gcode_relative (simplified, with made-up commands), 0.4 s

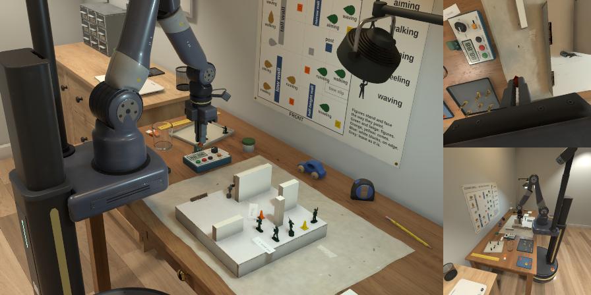R 349 23 179, -1 1 -100, 3 -100 -1, 8. Base. Camera -451 -1126 861, 54 71 -45, 80 -60 2

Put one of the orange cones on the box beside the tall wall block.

G91 G1 X39.0 Y-102.6 Z-0.1 A0.1 B0.4 C-19.7 S6.9
